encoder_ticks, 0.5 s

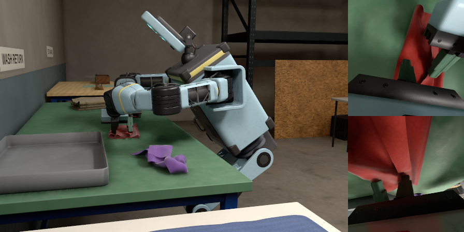R joints 122 26 -93 114 86 -50 -1, 433 63 19, 1 60 -80, -100 0 0, 0. L joints 120 42 -91 107 -76 54 -31, 505 59 18, 1 -61 -79, -100 0 -1, 0. Torso joints 286. Base. Camera 581 1567 339, -22 -96 -17, -97 22 1
3431,2340,989,3349,3029,1480,2033,0,3416,2526,1014,3271,1178,2659,1694,0,286,0,0,2048

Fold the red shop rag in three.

3431,2342,987,3362,3021,1479,2046,0,3414,2524,1011,3268,1175,2659,1695,0,285,0,0,2048
